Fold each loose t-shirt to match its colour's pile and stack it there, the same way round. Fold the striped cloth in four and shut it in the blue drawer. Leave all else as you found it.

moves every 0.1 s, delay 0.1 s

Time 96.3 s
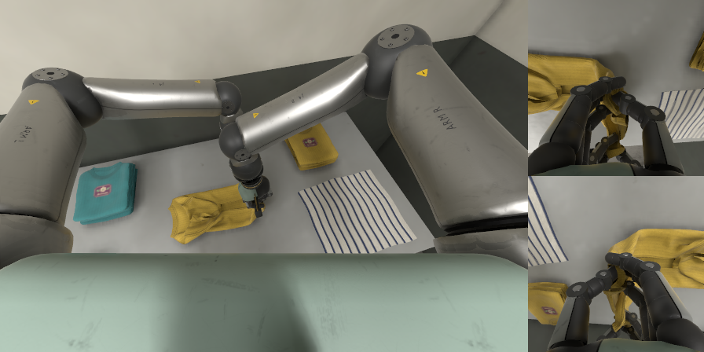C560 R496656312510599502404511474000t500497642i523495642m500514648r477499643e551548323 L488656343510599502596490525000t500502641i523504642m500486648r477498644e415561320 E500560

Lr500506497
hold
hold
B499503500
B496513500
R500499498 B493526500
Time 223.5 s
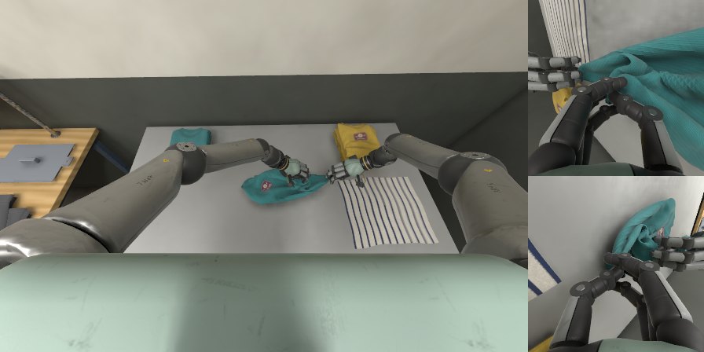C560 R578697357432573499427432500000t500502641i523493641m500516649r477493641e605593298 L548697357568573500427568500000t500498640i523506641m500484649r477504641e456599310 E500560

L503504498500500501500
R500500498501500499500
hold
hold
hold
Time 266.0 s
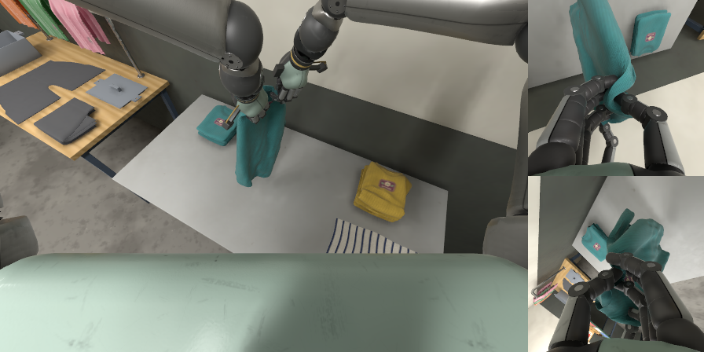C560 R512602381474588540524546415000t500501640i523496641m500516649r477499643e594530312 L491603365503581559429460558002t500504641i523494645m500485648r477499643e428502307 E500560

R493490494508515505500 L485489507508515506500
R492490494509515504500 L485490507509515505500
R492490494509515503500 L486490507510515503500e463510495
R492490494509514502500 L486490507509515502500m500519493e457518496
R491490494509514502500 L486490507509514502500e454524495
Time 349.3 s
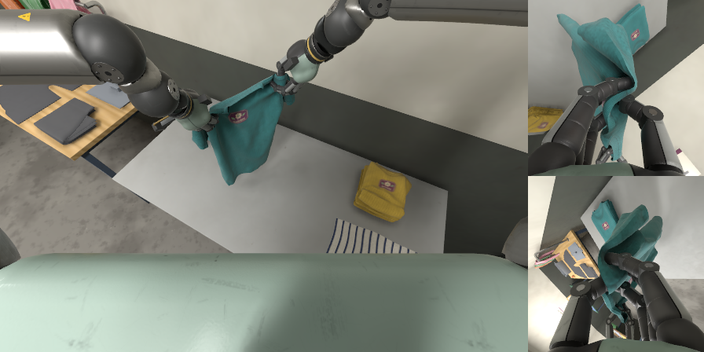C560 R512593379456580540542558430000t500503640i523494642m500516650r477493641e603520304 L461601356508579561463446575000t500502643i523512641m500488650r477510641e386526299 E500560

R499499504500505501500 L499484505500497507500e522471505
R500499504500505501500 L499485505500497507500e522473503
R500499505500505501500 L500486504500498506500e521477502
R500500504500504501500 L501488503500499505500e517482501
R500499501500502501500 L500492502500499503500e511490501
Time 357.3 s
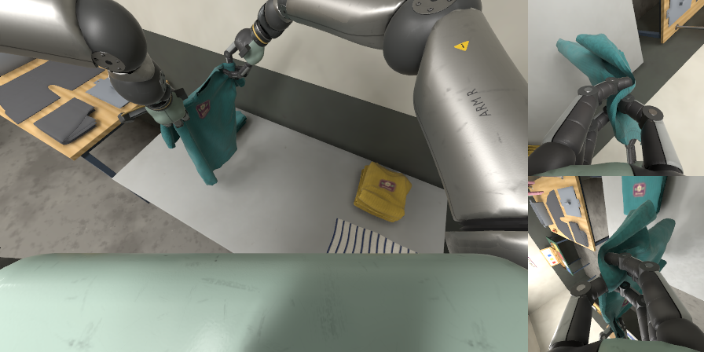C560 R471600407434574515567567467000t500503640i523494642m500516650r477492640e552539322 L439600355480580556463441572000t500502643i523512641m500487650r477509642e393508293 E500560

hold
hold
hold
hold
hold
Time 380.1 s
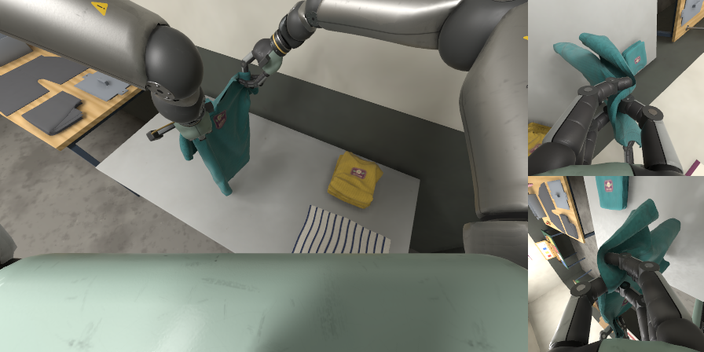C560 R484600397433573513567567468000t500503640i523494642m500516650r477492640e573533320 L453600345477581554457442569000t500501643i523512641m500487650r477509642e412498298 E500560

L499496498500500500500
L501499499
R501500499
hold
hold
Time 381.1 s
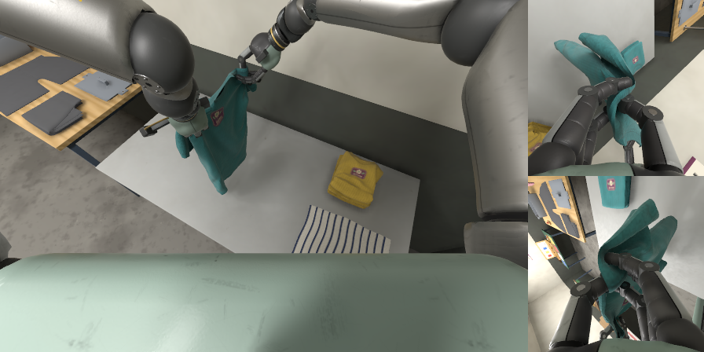C560 R484598397433573513567567468000t500503640i523494642m500516650r477492640e573532320 L453599345477581554458441569000t500501643i523512641m500487650r477509642e412498297 E500560

hold
hold
hold
hold
hold
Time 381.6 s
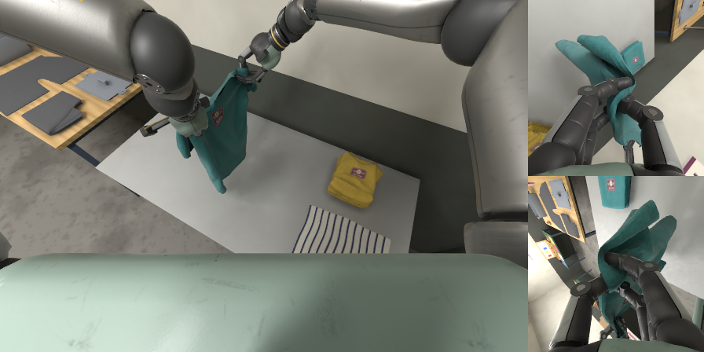C560 R484599397433573513567567468000t500503640i523494642m500516650r477492640e573532319 L453599345477581554457441569000t500501643i523512641m500487650r477509642e412498297 E500560

B502506501
B507517502
B513530504
B517542506
B520551507
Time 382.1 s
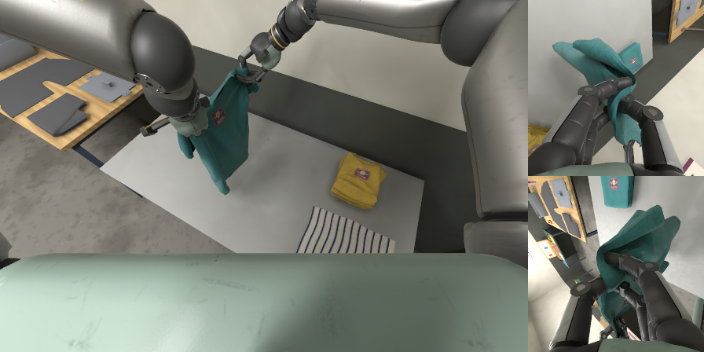C560 R483598398433573513567567468000t500503640i523494642m500516650r477492640e566533322 L452598346476580555458441569000t500501643i523512641m500487650r477509642e405498300 E500560

B522556508
B523556508
B521552507
B518545506
B514536505
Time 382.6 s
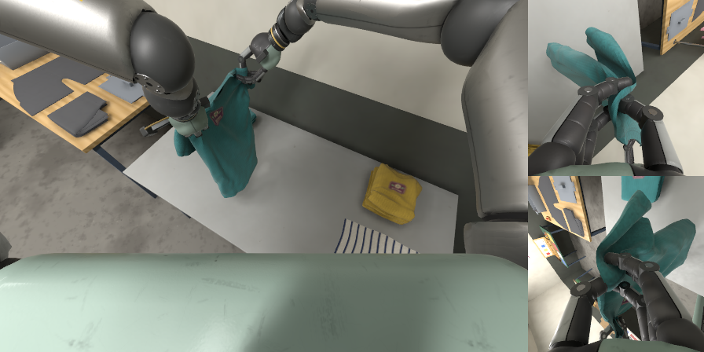C560 R485599397434574513567566468000t500503640i523494642m500516650r477492640e573532320 L454599344477581554457442569000t500501643i523512641m500487650r477509642e412498297 E500560

B510525504
B505511502
hold
hold
hold
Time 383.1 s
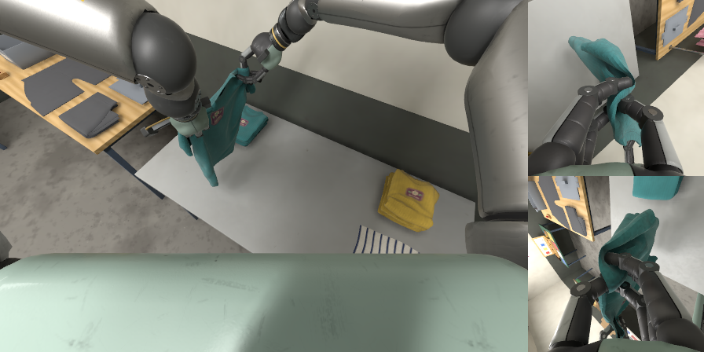C560 R485598397433573513567567468000t500503640i523494642m500516650r477492640e575532319 L454599344477581554457442569000t500501643i523512641m500487650r477509642e414497297 E500560

hold
hold
hold
hold
hold
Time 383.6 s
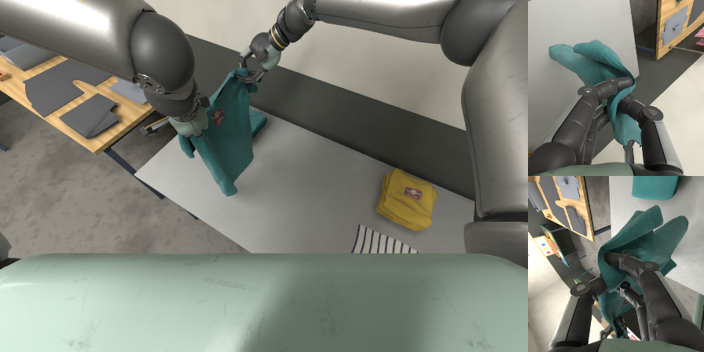C560 R484599397433573513567567468000t500503640i523494642m500516650r477492640e574532319 L453599345477581554457442569000t500501643i523512641m500487650r477509642e412498297 E500560

L503498497
L502499498
R501499498
hold
hold
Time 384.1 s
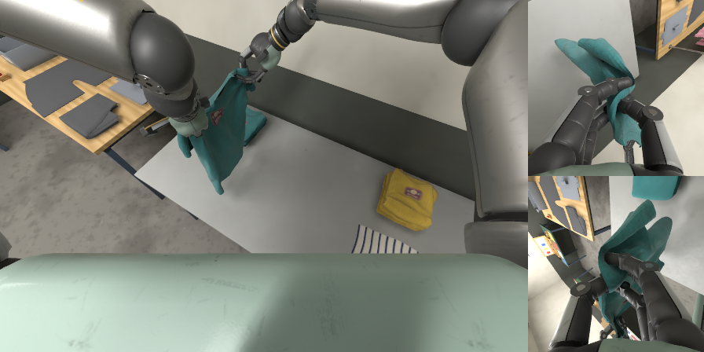C560 R484598397433573513567567468000t500503640i523494642m500516650r477492640e573532320 L453599345477581554458441569000t500501643i523512641m500487650r477509642e411498298 E500560

hold
hold
hold
hold
R500499499 L500499499
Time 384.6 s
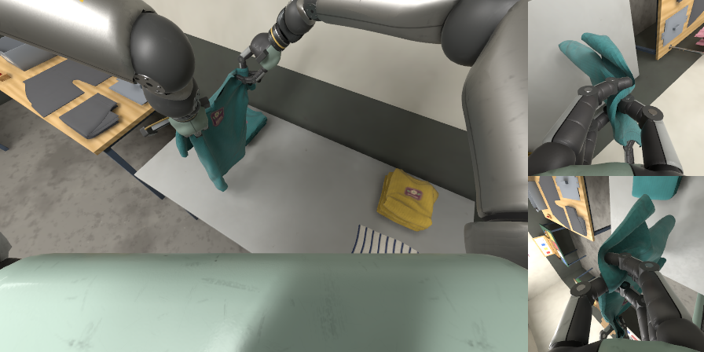C560 R484599397433573513567567468000t500503640i523494642m500516650r477492640e573532319 L453599345477581554457441569000t500501643i523512641m500487650r477509642e412498298 E500560

R494499502 L493499502
R488500505500501500500 L485500506
R482501508500502500500 L479501509
R479501509 L475501511
R478501509501502500500 L474501512
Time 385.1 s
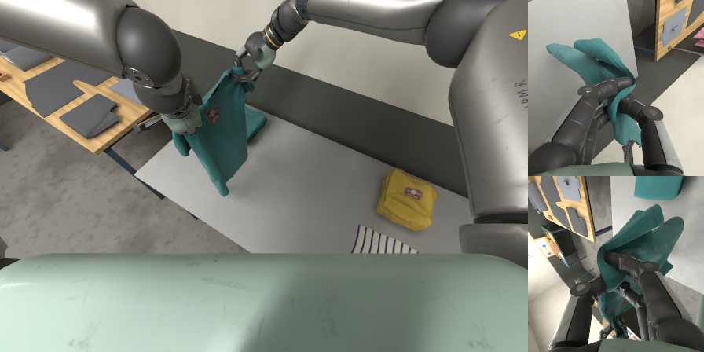C560 R478599400433573514566567466000t500503640i523494642m500516650r477492640e564535321 L446599349477581554458442569000t500501643i523512641m500487650r477509642e402501295 E500560

R480501509 L476501511
R483500508501502500500 L480500509
R487499506 L484499507e488505494
R494499502 L492498503e495502497
R500499499500501501500
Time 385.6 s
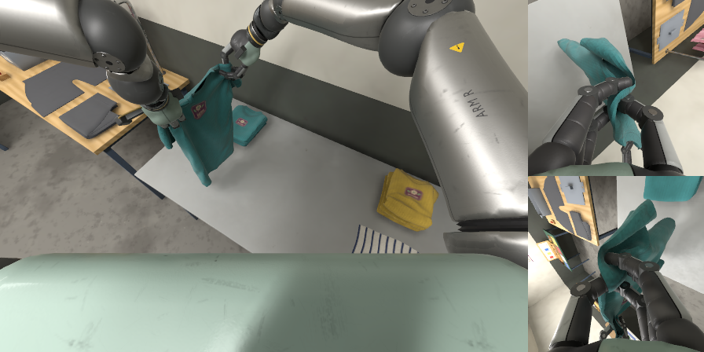C560 R468600405434573516566567465000t500503640i523494642m500516650r477492640e553538321 L435600355477581554457442569000t500501643i523512641m500487650r477509642e394505291 E500560

R503499498 L503499498
hold
hold
hold
R500499498 L500499499
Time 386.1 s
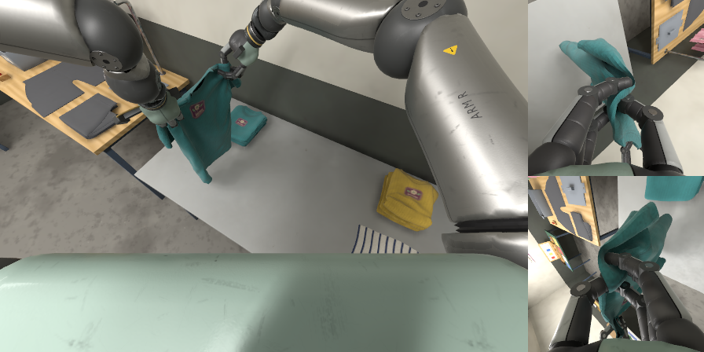C560 R468600406433573516565567465000t500503640i523494642m500516650r477492640e553538322 L435600355477581554458441569000t500501643i523512641m500487650r477509642e393505291 E500560

L500498499
hold
R502499498
hold
hold
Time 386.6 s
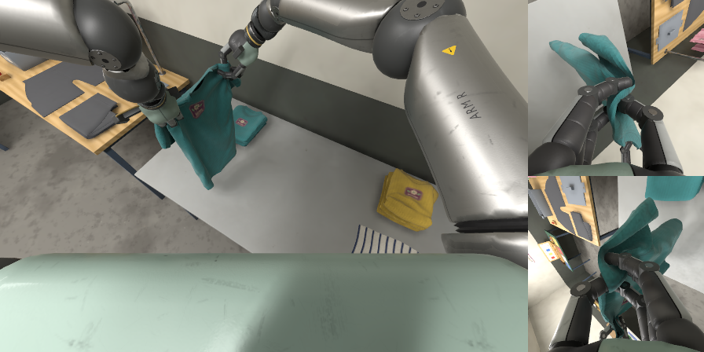C560 R468600406434573516565567465000t500503640i523494642m500516650r477492640e553538322 L434600355477581554457442569000t500501643i523512641m500487650r477509642e393505291 E500560

hold
hold
L501499498
R502499498
hold
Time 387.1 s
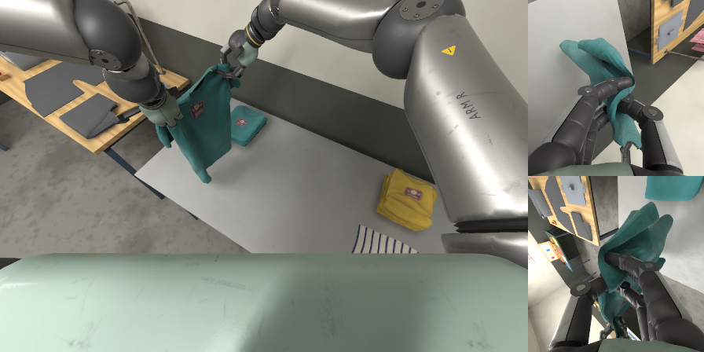C560 R468600406434573516565567465000t500503640i523494642m500516650r477492640e553538322 L434600355477581554457441569000t500501643i523512641m500487650r477509642e393505291 E500560

hold
hold
hold
hold
hold
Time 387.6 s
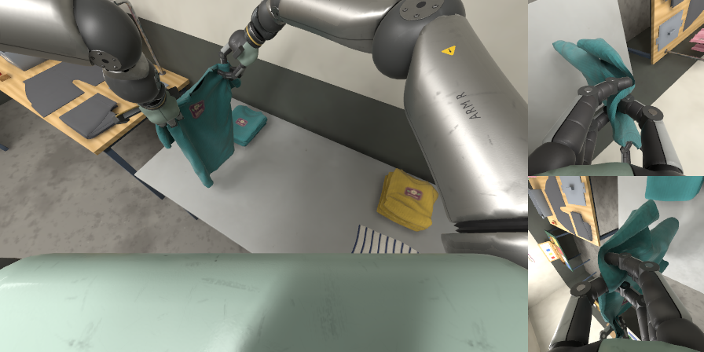C560 R468600406433573516565567465000t500503640i523494642m500516650r477492640e553538322 L434600355477581554457441569000t500501643i523512641m500487650r477509642e393505291 E500560

hold
hold
hold
hold
hold
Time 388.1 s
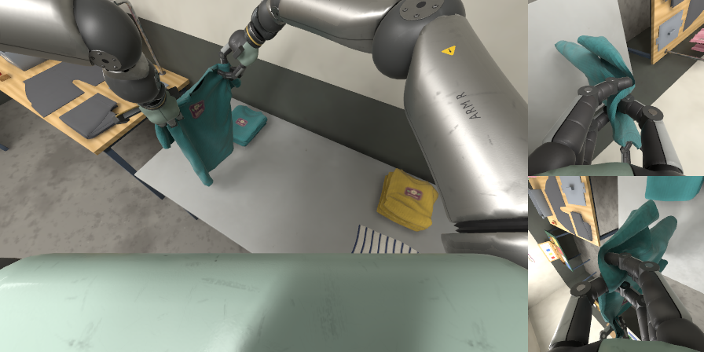C560 R468600406434573516565567465000t500503640i523494642m500516650r477492640e553538322 L434600355477581554457441569000t500501643i523512641m500487650r477509642e393505291 E500560

hold
hold
hold
hold
hold
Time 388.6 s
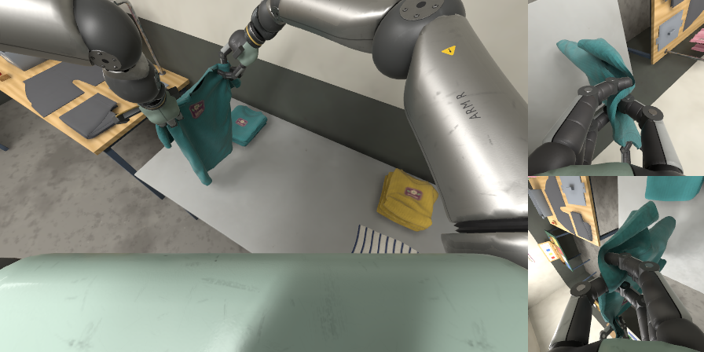C560 R468600406434573516565567465000t500503640i523494642m500516650r477492640e553538322 L434600355477581554457441569000t500501643i523512641m500487650r477509642e393505291 E500560

hold
hold
hold
hold
hold
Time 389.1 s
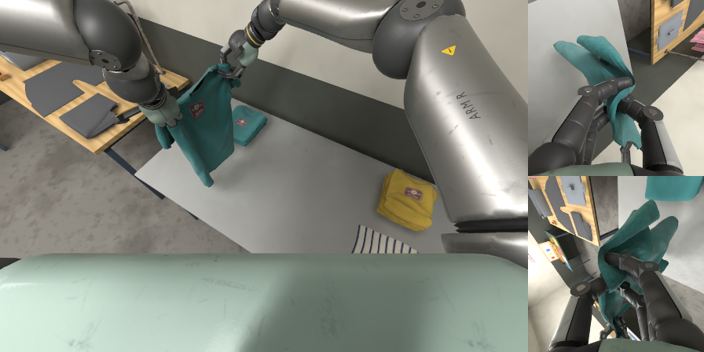C560 R468600406434573516565567465000t500503640i523494642m500516650r477492640e553538322 L434600355477581554457441569000t500501643i523512641m500487650r477509642e393505291 E500560

hold
hold
hold
hold
hold
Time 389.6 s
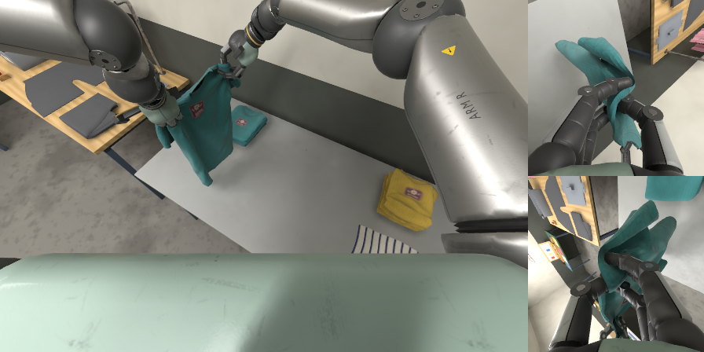C560 R468600406434573516565567465000t500503640i523494642m500516650r477492640e553538322 L434600355477581554457441569000t500501643i523512641m500487650r477509642e393505291 E500560

hold
hold
hold
hold
hold
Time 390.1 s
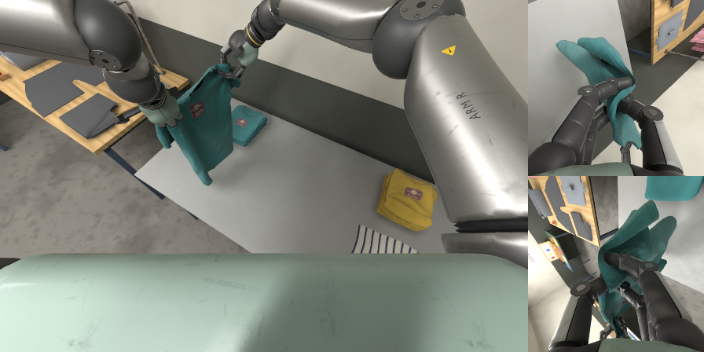C560 R468600406434573516565567465000t500503640i523494642m500516650r477492640e553538322 L434600355477581554457441569000t500501643i523512641m500487650r477509642e393505291 E500560

hold
hold
hold
hold
hold
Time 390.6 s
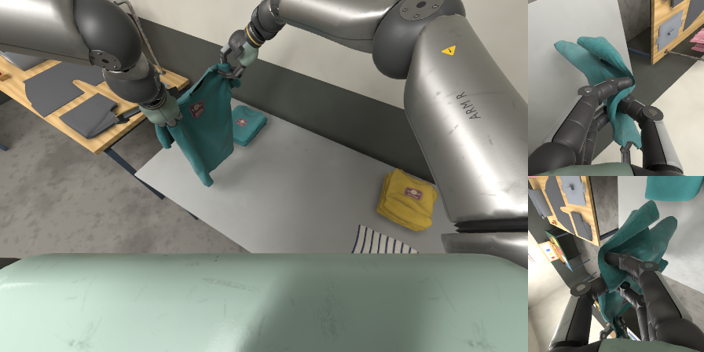C560 R468600406434573516565567465000t500503640i523494642m500516650r477492640e553538322 L434600355477581554457441569000t500501643i523512641m500487650r477509642e393505291 E500560

hold
R502506498 L502506498
R503513497 L503513497
R505516496500500499500 L504516496
R508514496 L506514496501500501500
R512511493 L511511493
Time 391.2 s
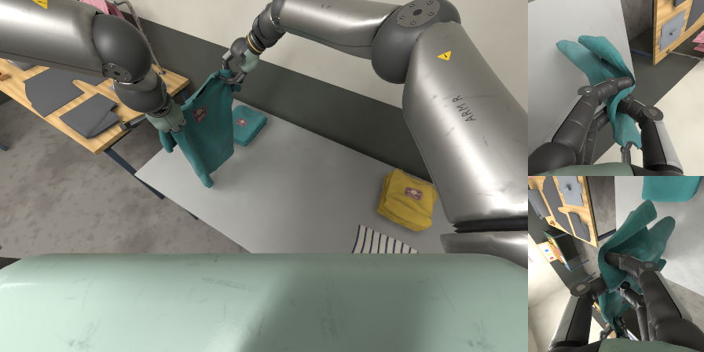C560 R469606405434574516566567465000t500503640i523494642m500516650r477492640e555541322 L436606354477580555458441569000t500501643i523512641m500487650r477509642e395508295 E500560

R517509491 L517508491500500500500
R523507490 L523507490
R527507489 L526507489499500499500e527498515
R528506490 L528507490
R528506491 L528506492499499500500
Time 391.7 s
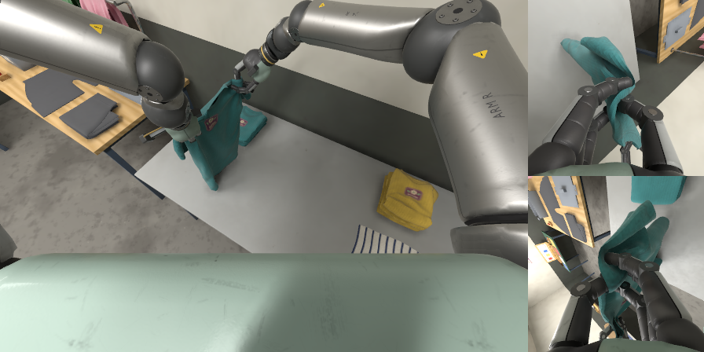C560 R481611401434573516566567465000t500503640i523494642m500516650r477492640e569540322 L447611350477581554457442569000t500501643i523512641m500487650r477509642e408507303 E500560

R528507493 L528506493499499499500
R528507495 L528506495499499499500
R529507495500499500500 L529506496498499499500
R531506496 L530506496
R531507496500500500500 L530507496499500499500
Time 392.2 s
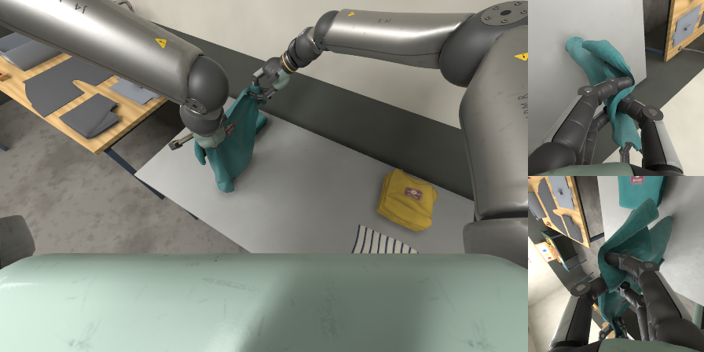C560 R496616398434573516566567465000t500503640i523494642m500516650r477492640e582541319 L463615347477583551455444570000t500501643i523512641m500487650r477509642e424509310 E500560

R531508495 L530508496498499499500e529506509
R530509495500501500500 L530509496498499498500e533503505
R529510495 L530510495e535498502
R528511495500501500500 L528510495499499499500e533503503
R527511494 L527511495499499499500e528509505
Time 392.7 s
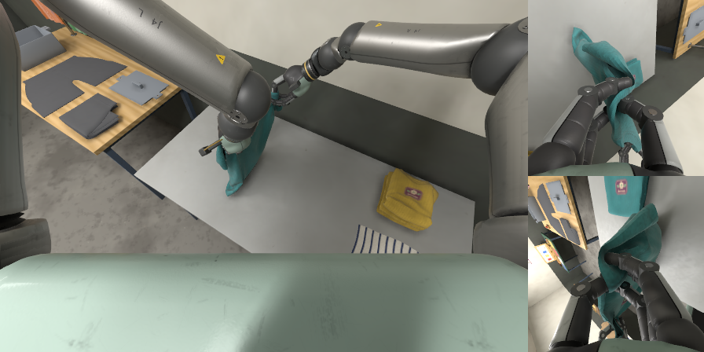C560 R512621396434573517565567464000t500503640i523494642m500516650r477492640e593543315 L479621346478585548453447571000t500501643i523512641m500487650r477509642e442510312 E500560

R526512494 L526512495499499499500e524512506
R525513494500501500500 L525513495499499498500e523513505
R523514494 L523514493498500498500
R522514493 L521514493
R520513492500501499500 L519514493499499499500
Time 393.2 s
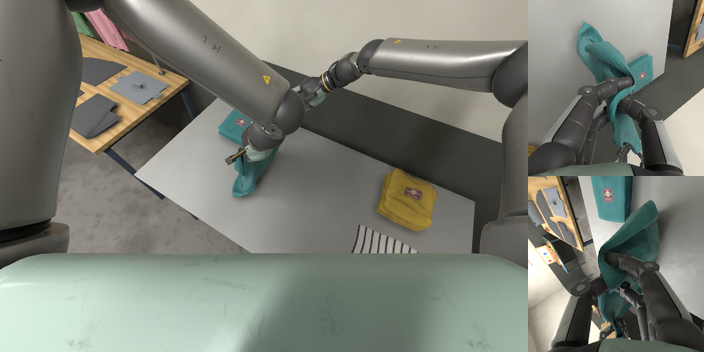C560 R526629394434573518564567463000t500503640i523494642m500516650r477492640e601546311 L493629343479586546451450572000t500501643i523512641m500487650r477509642e455516315 E500560

R518514491i500499500 L518514492
R516513492 L516513491500499499500
R515513492500501500500 L515513492500499499500
R513512492 L513513492499498499500
R512512492 L511512492
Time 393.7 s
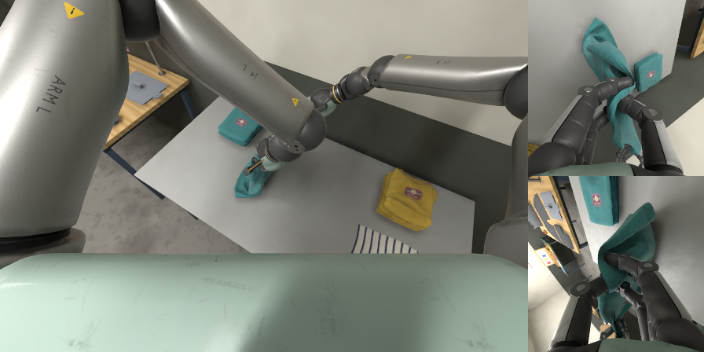C560 R536637390435573519564567462000t500503640i523493642m500516650r477492640e607549308 L502637339479587544448452571000t500501643i523512641m500487650r477509642e465524316 E500560

R510510493 L510510493
R508509493 L508509494500499499500
R504505495500501500500 L504506495e504511502
R501501497 Le500507502
hold
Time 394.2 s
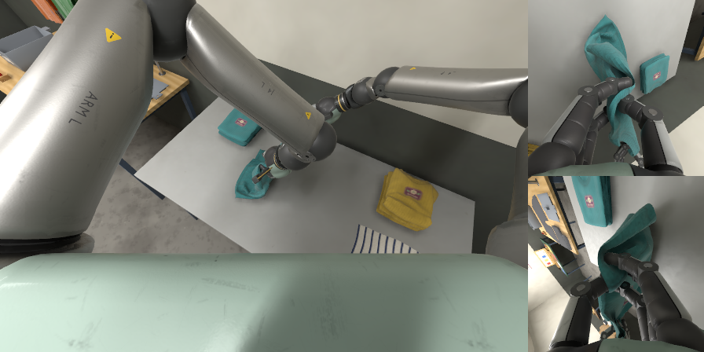C560 R539641388435573519563567461000t500503640i523493642m500516650r477492640e609551306 L506641337479588543447453570000t500501643i523512641m500487650r477509642e468528316 E500560

hold
hold
R499499499
R498499500
L498499499
hold
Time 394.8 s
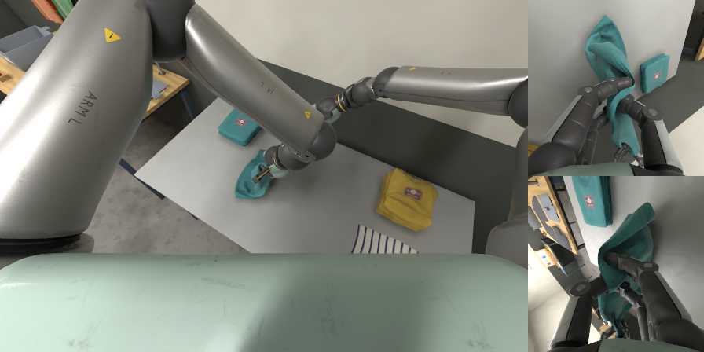C560 R539641388435573519563567461000t500503640i523493642m500516650r477492640e609551307 L506641337479588543447453570000t500501643i523512641m500487650r477509642e468528316 E500560

hold
hold
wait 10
R498499499
L498499499 B500499500
R497498500 L496499500 B499498500
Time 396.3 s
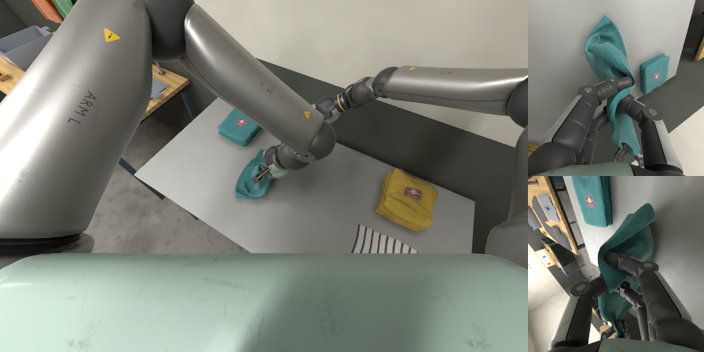C560 R539641388435573519564567461000t500503640i523493642m500516650r477492640e609551307 L506641337479588543447453570000t500501643i523512641m500487650r477509642e468528316 E500560

R496498501 L496499500 B498497501
R496499500 L496499500 B498496501
R495499500 L494499500 B498495500
R494499502 L493499502 B497495500
R493499502 L493499503 B496494500
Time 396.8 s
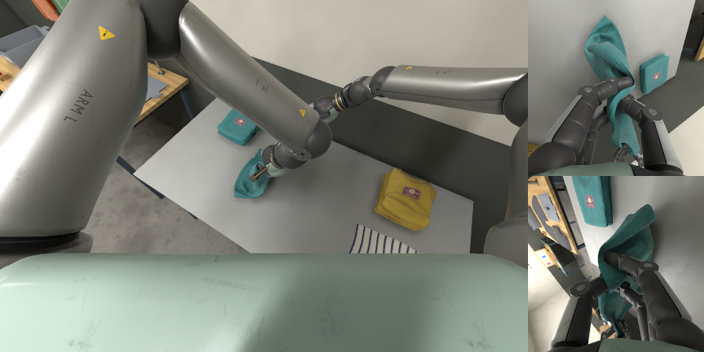C560 R537641389435573519564567461000t500503640i523493642m500516650r477492640e607551308 L503641339479588543447453570000t500501643i523512641m500487650r477509642e466528317 E500560

R492498502 L491499502 B496492501
R491498503 L491499502 B496491501
R491498504 L491499503 B495491501
R491499504 L490499504 B495490500
R489499503 L489499504500501500500 B495489500
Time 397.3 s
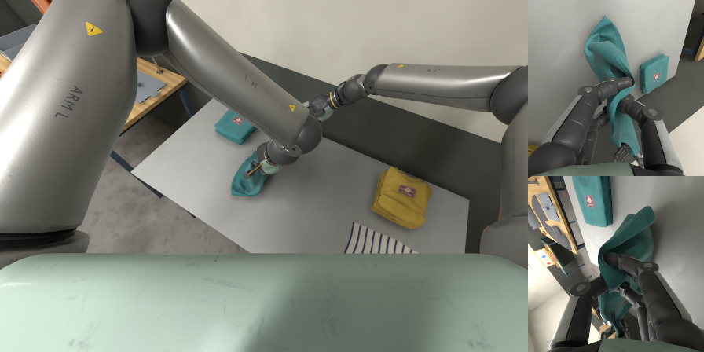C560 R533641392435573519564567461000t500503640i523493642m500516650r477492640e604552310 L499641341479588543447453571000t500501643i523512641m500487650r477509642e462527318 E500560

R488499504 L488499504 B494489501
R488499505 L487499505 B493488501
R488498504 L486499505 B493487501
R488498505500501500500 L487499505 B493487501
R487499505 L487499505 B493487501
